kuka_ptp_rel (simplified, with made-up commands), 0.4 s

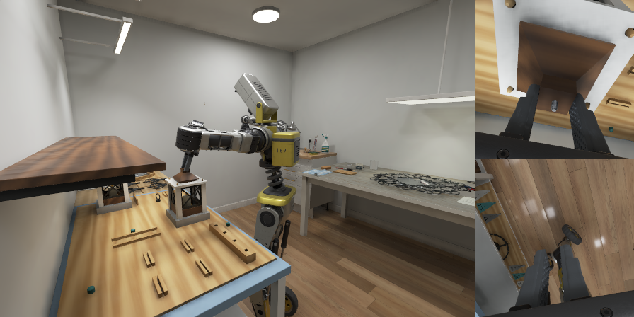R joints 134 81 -116 121 -75 102 -106, 329 -349 291, 0 0 -100, -56 -83 0, 14. L joints 105 70 -92 133 -95 106 119, 350 311 265, 18 29 -94, -87 50 -1, 33. Torso joints 483. Base. Camera -348 1115 486, 45 -88 -17, -89 -45 -1

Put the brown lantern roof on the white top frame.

R: PTP_REL {A1 0.03, A2 -0.03, A3 0.03, A4 0.03, A5 0.04, A6 0.03, A7 0.07}
L: PTP_REL {A1 -0.99, A2 0.32, A3 -0.51, A4 0.32, A5 -1.20, A6 -0.84, A7 0.12}
L: GRIP(23.2)
